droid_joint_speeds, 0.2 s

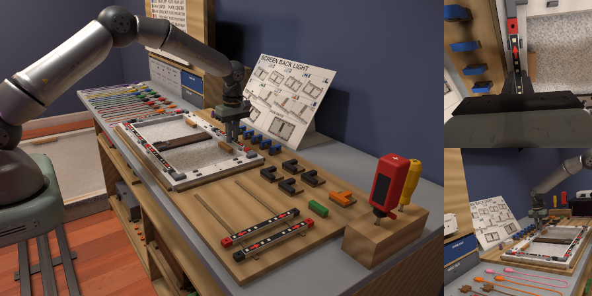R joints -8 52 -16 69 15 60 81, 690 -8 55, 0 0 -100, -100 0 0, 15. Torso joints 453. Camera 133 -839 502, 47 76 -44, 85 -53 0

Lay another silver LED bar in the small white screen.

[0.00, 0.01, 0.00, 0.00, 0.00, -0.02, 0.00, 1.00, 0.000]
